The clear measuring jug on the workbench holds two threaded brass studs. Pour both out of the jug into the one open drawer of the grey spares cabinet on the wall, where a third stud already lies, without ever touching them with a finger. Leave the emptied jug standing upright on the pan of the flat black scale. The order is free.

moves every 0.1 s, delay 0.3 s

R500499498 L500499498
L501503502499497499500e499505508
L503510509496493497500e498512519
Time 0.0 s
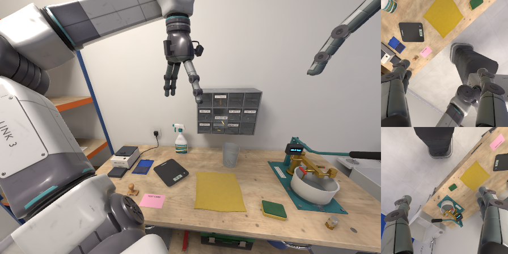C524 R568500299500600500439500579126t500425646i512574647m488574647e560487215 L494516347500600500561500420126t500575645i512426647m488426647e416496311

R499499498 L505520520492488496500e498516526
L508530531489483494500e500516526
L510537538487479493500
L511541540486476493500
L510541540485475493500
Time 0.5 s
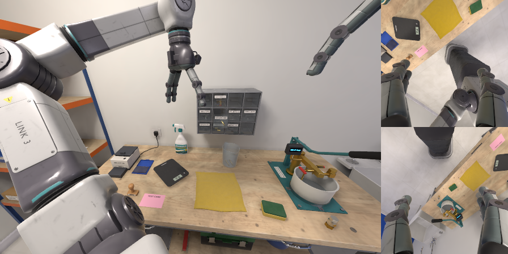C524 R568500300500600500439500579126t500425646i512574647m488574647e560488216 L496523354505600492570491430126t500575645i512426647m488426647e415500318

L509541540484474493500
L505541539484473493500
L502541538484472493500e497526520
L499541536484472493500e495527517
L497543534483472493500e493530515
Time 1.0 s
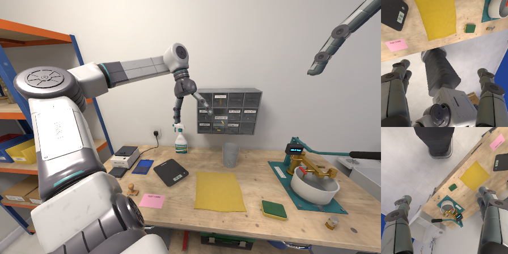C524 R568500299500600500439500579126t500425646i512574647m488574647e560487215 L502546376526592470591466474126t500575645i512426647m488426647e416511331

L497544531483473493500
L498546530484473493500
L500546528484473493500
L502547526484473493500
L507548524484473493500
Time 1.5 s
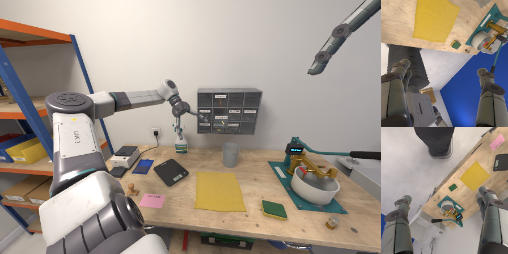C524 R568500299500600500439500579126t500425646i512574647m488574647e560487214 L502569395554576464583457534126t500575645i512426647m488426647e413526340

L513549523485473492500
L520550522485472492500
L526548521486472492500
L534546520487472491500e507529511
L540542518488473491500
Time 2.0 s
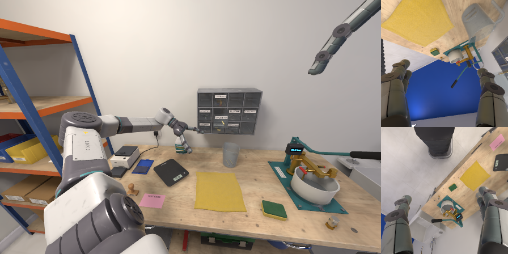C524 R568500299500600500439500579126t500425646i512574647m488574647e560487214 L507596410579557477548466581126t500575645i512426647m488426647e410542344

L543539517490473491500
L546536516491473491500
L544534514492475492500
L541533511492476492500
L532529507494480494500
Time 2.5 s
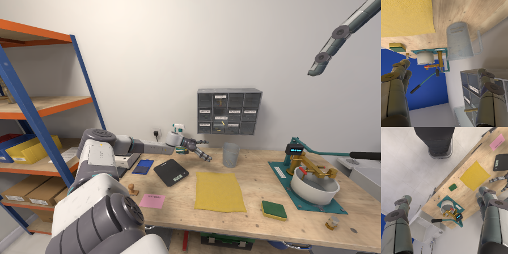C524 R568500299500600500439500579126t500425646i512574647m488574647e560487214 L527620422591541508498484599126t500575645i512426647m488426647e414559349

L521523504495485497500
L510513503497490498500
hold
L499498499501498500500
hold
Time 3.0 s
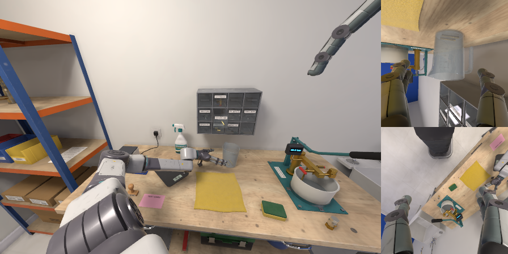C524 R568500299500600500439500579126t500425646i512574647m488574647e560487214 L544637427587535534464500593126t500575645i512426647m488426647e421583351

hold
hold
hold
hold
L500496497
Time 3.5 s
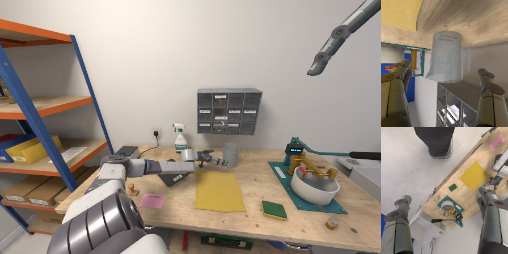C524 R568500299500600500439500579126t500425646i512574647m488574647e560487214 L544637428586534537461500592126t500575645i512426647m488426647e422588349

L500496496
hold
hold
hold
L508501503
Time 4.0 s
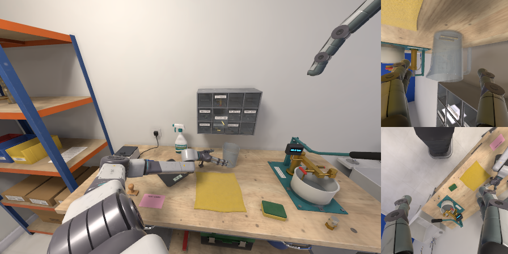C524 R568500299500600500439500579126t500425646i512574647m488574647e560487214 L544637427586534537461500592126t500575645i512426647m488426647e421588349

L517505508500499500500
L525507511
L529509511500499500500
L530509512
L529510511
L526508510
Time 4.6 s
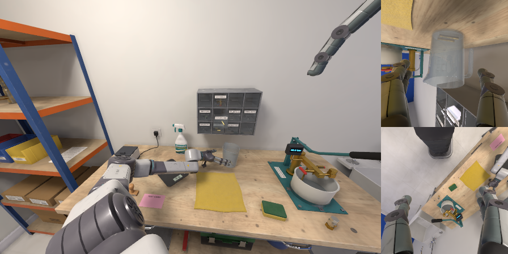C524 R568500299500600500439500579126t500425646i512574647m488574647e560487214 L551639431586534537460500592126t500575645i512426647m488426647e428591352

L520505507
L515504505
L510502503
L504500501
L501498499
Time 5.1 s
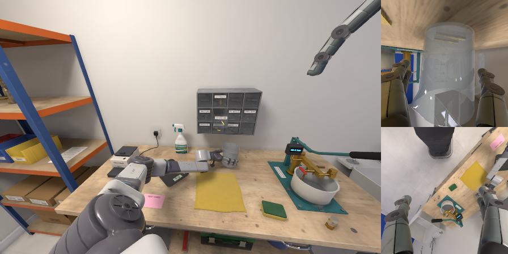C524 R568500299500600500439500579126t500425646i512574647m488574647e560487214 L565645437586534538460500592126t500575645i512426647m488426647e445595355

hold
hold
hold
hold
L499499498
hold
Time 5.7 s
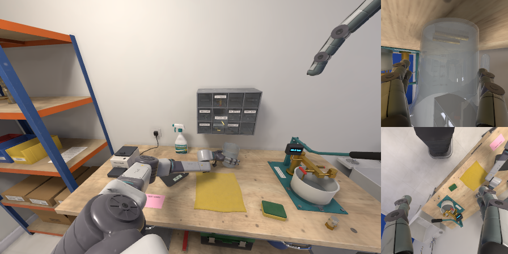C524 R568500299500600500439500579126t500425646i512574647m488574647e560487214 L568646438586534538460500591126t500575645i512426647m488426647e449595356

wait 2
Lt500494500i500506500m500506500
Lt500489500i500511500m500511500
Lt500489500i500512500m500512500
Lt500492500i500511500m500511500
Lt500499502i500500501m500500501
Lt500489504i500506503m500507503
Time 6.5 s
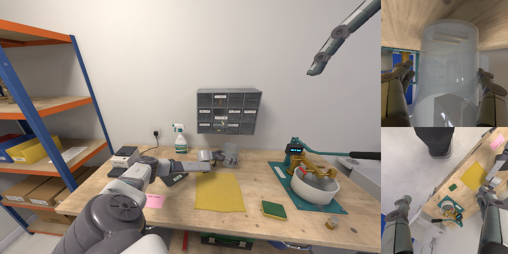C524 R568500299500600500439500579126t500425646i512574647m488574647e560487214 L568646438586534538460500591116t500567646i512435647m488435647e449595356

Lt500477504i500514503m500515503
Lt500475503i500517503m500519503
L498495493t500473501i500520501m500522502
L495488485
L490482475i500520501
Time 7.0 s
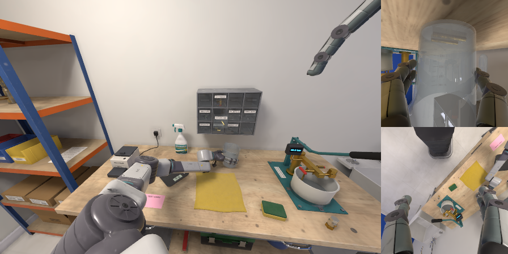C524 R568500299500600500439500579126t500425646i512574647m488574647e560487214 L568646438586534538459500591108t500563647i512439648m488438648e449595356

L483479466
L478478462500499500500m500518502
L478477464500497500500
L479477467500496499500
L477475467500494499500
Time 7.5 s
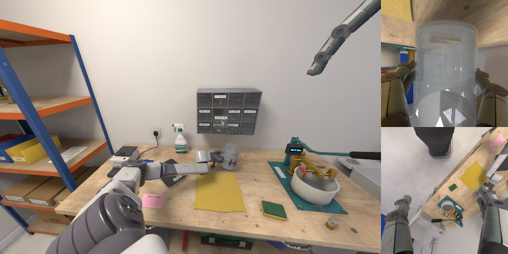C524 R568500299500600500439500579126t500425646i512574647m488574647e560487214 L562640427586535538459500591104t500563647i512441648m488441648e437597352

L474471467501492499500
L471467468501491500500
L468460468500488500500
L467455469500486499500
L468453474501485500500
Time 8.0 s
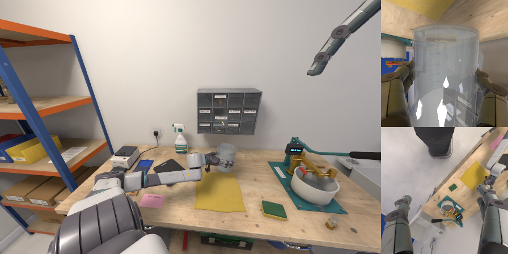C524 R568500299500600500439500579126t500425646i512574647m488574647e560487214 L549627410581534548449500586104t500562647i512441648m488441648e418601340

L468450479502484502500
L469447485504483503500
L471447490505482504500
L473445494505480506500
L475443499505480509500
